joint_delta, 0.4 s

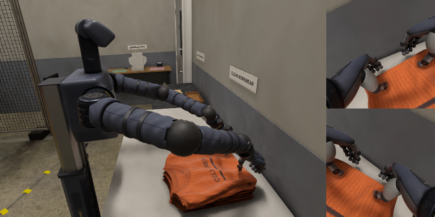R joints 87 46 -113 79 -93 26 -144, 652 -236 925, -5 29 -96, 99 11 -2, 45, tips 15 17 124, 21 76 125, 4 77 125, -13 77 121, -27 79 109. L joints 72 2 -89 61 47 -52 73, 649 -115 924, -4 -29 -96, -100 7 3, 44, tips 15 -17 124, 21 -76 125, 4 -76 125, -13 -77 122, -27 -79 109. Torso joints 761. Base. Camera 190 -897 1499, 15 92 -36, 98 -18 -5

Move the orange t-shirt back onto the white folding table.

R497500498501492494509501t500500500i500500500m500500500r500500500l499500500 L496501498502488506508500t500500500i500499500m500500500r500500500l500500500 B500500500
